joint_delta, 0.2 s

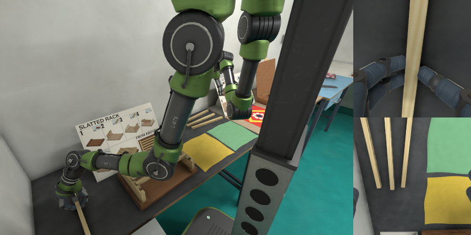R joints 47 0 131 23 -96 153, 369 -467 275, 0 0 -100, -98 18 0, 126, tips 0 -75 146, 12 74 147, -12 74 147. L joints 23 10 75 -35 -63 -117, 501 463 24, 0 0 -100, 24 97 0, 11, tips 0 14 144, 12 -14 146, -12 -14 146. Torso joints 716. Base. Camera -137 575 734, 53 -68 -51, -80 -61 -2

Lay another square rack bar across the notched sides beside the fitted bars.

R501500500501500500500t500500500i500500500m500500500 L494476606525437439489t500490496i500509496m500509497 B500500500
